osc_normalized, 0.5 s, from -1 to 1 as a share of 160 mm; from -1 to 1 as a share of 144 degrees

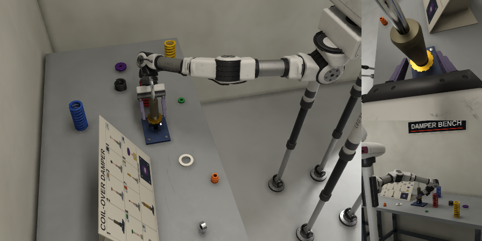R 849 -148 865, 10 76 -64, 99 -13 0, 72. Base. Camera 1057 861 1937, -20 -65 -73, -95 30 0

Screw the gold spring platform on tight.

[0.000, 0.000, -0.001, 0.001, -0.001, 0.076, 0.07, 0.000, 0.000, 0.000]
